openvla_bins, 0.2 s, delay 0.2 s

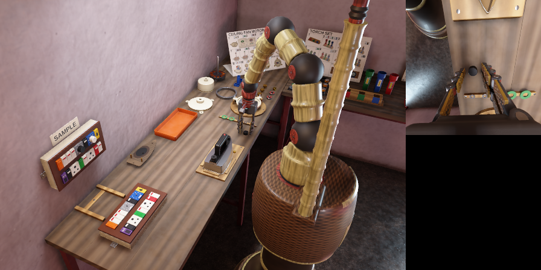R 232 -29 1841, 0 80 61, -90 -26 35, 44. Base. Camera 1122, 0 -80 -61

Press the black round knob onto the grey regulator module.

128 128 128 128 128 128 24 128 128 128
